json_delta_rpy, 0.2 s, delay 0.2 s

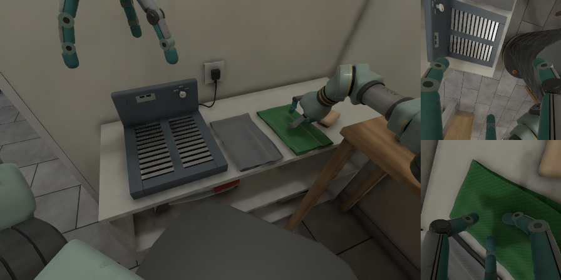R 738 -11 668, 34 34 -87, -62 -62 -48, 45, tips 0 -31 147, 26 15 147, -26 15 147. L 344 294 1004, 0 0 -100, 0 -100 0, 142, tips 0 82 147, 71 -41 147, -71 -41 147. Head 25 45. Camera 99 35 1123, 64 29 -71, 42 -91 0

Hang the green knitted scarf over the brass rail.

{"right": {"position": {"x": 1.7, "y": 1.4, "z": -4.8}}}
